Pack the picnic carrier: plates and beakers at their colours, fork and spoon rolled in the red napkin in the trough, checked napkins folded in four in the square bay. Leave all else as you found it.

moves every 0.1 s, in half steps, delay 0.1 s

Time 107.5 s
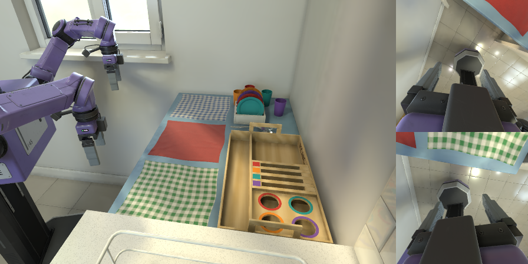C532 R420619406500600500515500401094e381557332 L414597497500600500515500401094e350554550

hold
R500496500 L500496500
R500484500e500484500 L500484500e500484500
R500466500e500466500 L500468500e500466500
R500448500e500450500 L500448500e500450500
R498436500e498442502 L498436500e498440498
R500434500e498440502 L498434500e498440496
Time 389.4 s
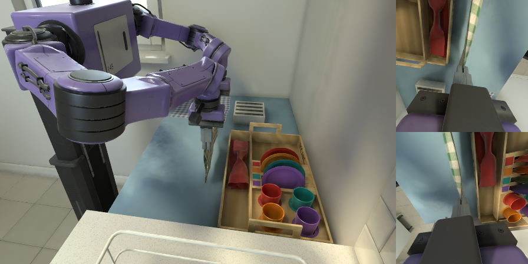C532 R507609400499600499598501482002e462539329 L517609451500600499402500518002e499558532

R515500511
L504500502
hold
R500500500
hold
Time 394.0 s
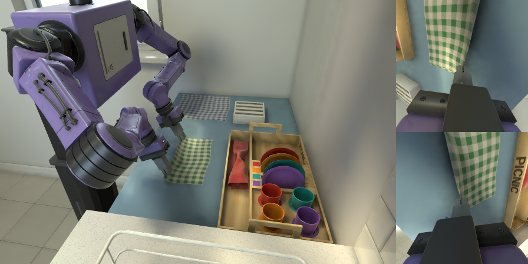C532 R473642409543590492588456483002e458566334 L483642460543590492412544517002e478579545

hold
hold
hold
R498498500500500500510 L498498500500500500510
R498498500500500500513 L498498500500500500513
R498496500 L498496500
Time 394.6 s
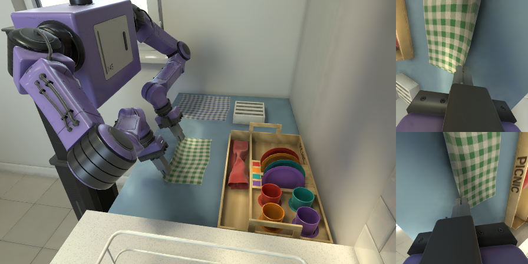C532 R473643409543590492588456483004e458566335 L482643460543590492412544517013e478579545

R500494500500500502504 L498494500500500500504
R498488500500500504500 L498488500500500504500
R496480500502500510500 L496480502502500510500
R494470500503500516500e497480486 L494470502503500516500e504490506
R494464502505500520500 L492464502505500520500e506490504
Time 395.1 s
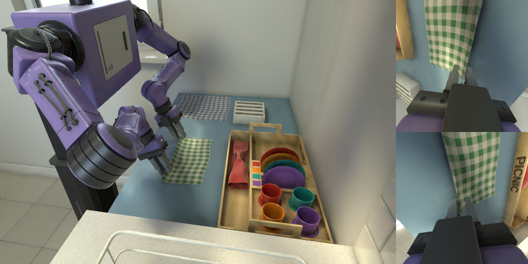C532 R472640409540591492590459483019e458564333 L482640460540591492410541517019e479578545

R494470502503500516500 L494470500503500516500
R496482502502500510500
hold
hold
R500500500
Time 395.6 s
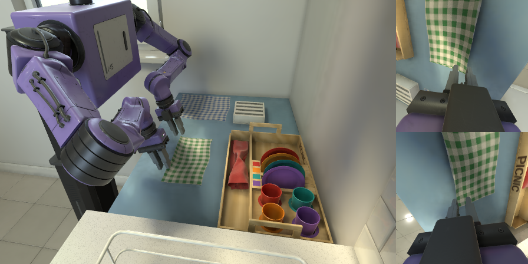C532 R471636409532595494593467482019e458561332 L481636460532594493407533517019e479577546

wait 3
R500502498 L502502500
hold
hold
L500500500
hold
hold
R504496496502500502500 L502496496500494504500
R506494490502500506504 L504494490500486508504
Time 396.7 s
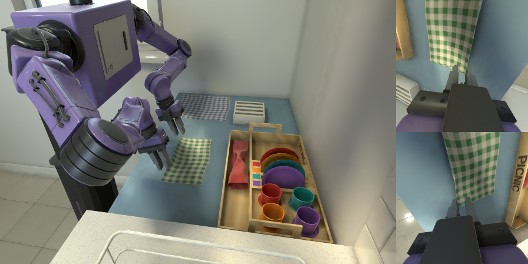C532 R471636409532595493593467482019e458561332 L481636460532594494407533517019e479577546

R513490481503500512500 L509490482497474512500
R515488475503500516503 L511486477497464514507
R517484471503500518500 L513484473497458518500e514516465
R518484469503500518503 L513484471497456518510e514516463
R518482469503500518500 L513484471497456520500e516514463
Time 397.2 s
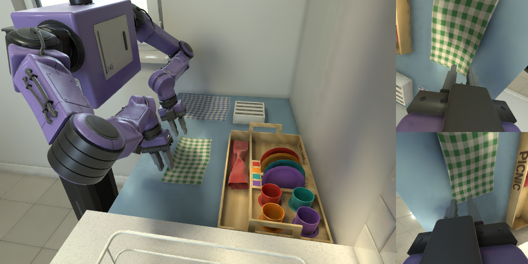C532 R474634405523597495595476482029e455555327 L483634456524597498403524497029e482579539

R518484469503500518503 L511484471497456518503e520508465
R520482469503500518500 L511482471495456518500e520504467
R518484469503500518503 L512484469495456518503e518502469
R518484469505500518500 L514484469495458520500e517500471
R516484469505500518503 L512488469497458520503e515500471
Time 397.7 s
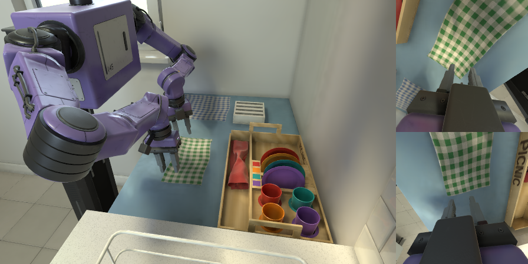C532 R477631399512599497598488482035e451550323 L485631451513599501406513469035e485580534

R516486467503500516500 L512490469497456518500e515500471
R514486467503500514500 L510494468497456514503e513500473
R514488467 L509496470498454510500e511502475
R512490467500500506503 L507498472498454504500e509502476
R512492467 L505500472498452502500e507502474
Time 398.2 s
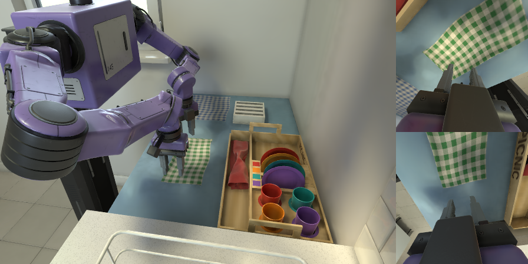C532 R480628392501600500598499482038e447546320 L488629444501600501419501441041e488580528

R512492467 L507502472498452500505e507502474
R512494467 L507504472500452500500e507504474
R510494466500500500504 L507506472500454500500e505504474
R510494466 L505506472500454500500e505504472
R510494466 L505506472500452500504e503504474
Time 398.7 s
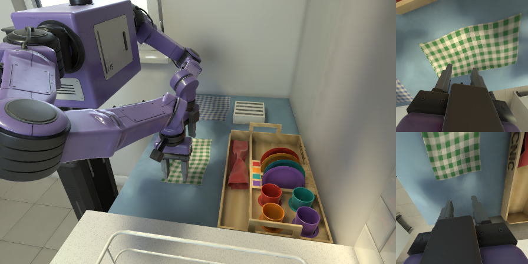C532 R483626385500600500598500482045e442545317 L489630439500600500443500418046e490581522

R510496466 L503506472500452500500e503506474
R510496468 L505508474500454500500e503506474
R507496472 L503506478500460500500e503504478
R505496478500500500503 L503506482500468500500
R503498486
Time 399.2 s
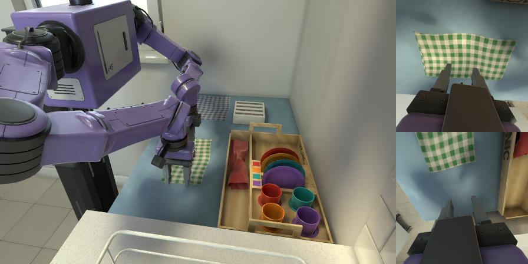C532 R485625378500600500598500482045e437543315 L490631433500600501476501403050e491582516

hold
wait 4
R500498500
hold
hold
hold
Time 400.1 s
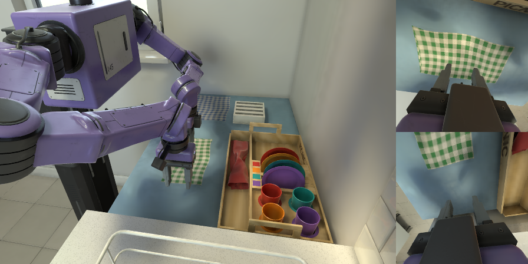C532 R485625377500600500598500482048e436543314 L490631432500600501481500402050e491582515

L500520500500500500503
L500540498
L498558498e478526501
L498560498e474528499
L498550498
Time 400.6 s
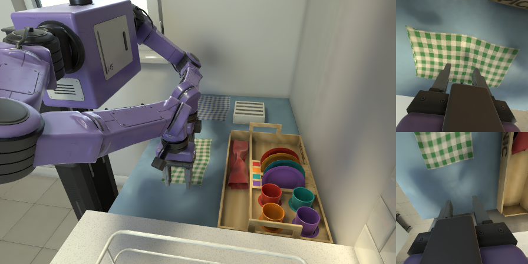C532 R485625377500600500598500482048e436543314 L490638431500600501481501402053e489584515

L500538498
L500526500
L500518500
L500512500
hold
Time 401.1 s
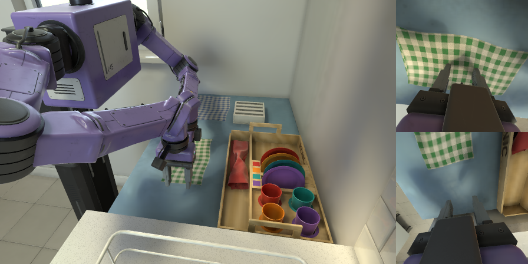C532 R485625377500600500598500482048e436543314 L490645431500600501481501402053e487587515

hold
L500504502500498500497
hold
hold
L500504502500500500500
L500504502500500500493
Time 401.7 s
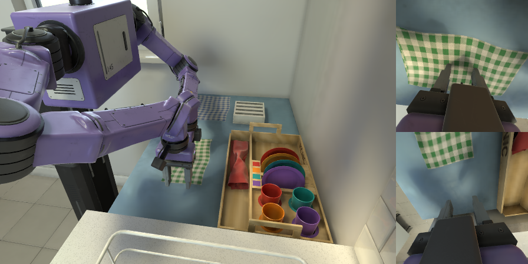C532 R485625377500600500598500482048e436543314 L490645431500600500482500402050e486587515

hold
L500504500500500500497
hold
hold
hold
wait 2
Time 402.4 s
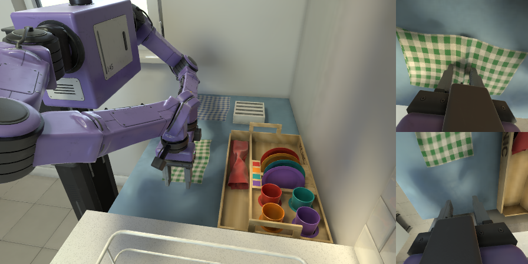C532 R485625377500600500598500482048e436543314 L490645431500600500481500402040e486587515

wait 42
L500504500500500500493
hold
L500504500500500500495
hold
hold
